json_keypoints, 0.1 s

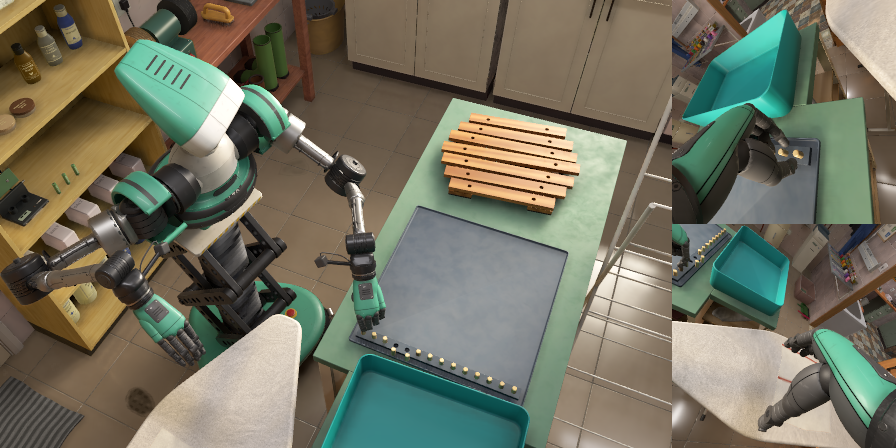R 346 -398 272, 0 0 -100, 100 0 0, 96, tips 15 -12 123, 21 106 124, 4 106 125, -12 107 122, -28 104 102. L 571 -39 61, 0 -1 -100, -70 71 -1, 9, tips 15 -30 124, 15 -63 125, 6 -44 75, -10 -40 66, -22 -39 60. Base. Camera 1071 -677 1449, -42 48 -77, 80 60 -6
{"right": {"points": [345.7, -398.1, 391.7, 287.6, -398.0, 271.7, 403.6, -398.0, 271.6], "thumb": [15.0, -12.2, 123.0], "index": [21.1, 105.7, 124.2], "middle": [4.0, 106.3, 125.3], "ring": [-12.5, 106.7, 121.6], "little": [-28.1, 104.4, 102.2]}, "left": {"points": [571.0, -38.3, 181.4, 561.2, -29.0, 61.2, 581.5, -49.7, 61.5], "thumb": [14.9, -29.5, 124.5], "index": [15.3, -63.4, 125.1], "middle": [6.1, -43.7, 74.5], "ring": [-9.8, -40.4, 66.2], "little": [-21.6, -39.3, 59.8]}, "base": [0.0, 0.0, 0.000]}

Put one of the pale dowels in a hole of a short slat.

{"right": {"points": [345.9, -397.9, 391.6, 287.8, -397.8, 271.7, 403.8, -397.9, 271.5], "thumb": [14.9, -12.0, 123.1], "index": [21.1, 105.6, 124.3], "middle": [3.9, 106.3, 125.3], "ring": [-12.6, 106.7, 121.6], "little": [-28.2, 104.3, 102.2]}, "left": {"points": [574.2, -40.7, 165.3, 563.4, -31.4, 45.3, 584.0, -52.5, 45.4], "thumb": [14.7, -29.3, 124.5], "index": [15.0, -64.0, 125.2], "middle": [5.9, -43.4, 73.6], "ring": [-9.9, -40.4, 66.2], "little": [-21.0, -39.0, 59.4]}, "base": [0.0, 0.3, 0.000]}
